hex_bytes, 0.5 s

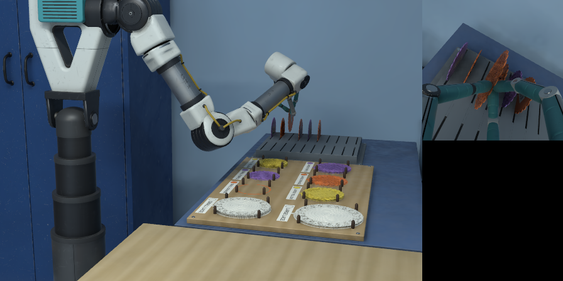R 282 372 2161, 23 61 76, 95 2 -30, 0, tips 0 -7 199, 4 3 199, -4 3 199. Base. Camera 1300, 0 22 98, 100 0 0

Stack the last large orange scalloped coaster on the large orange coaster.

5E298C2DE7D27D0C70EDE800800800800800800800800800800800800
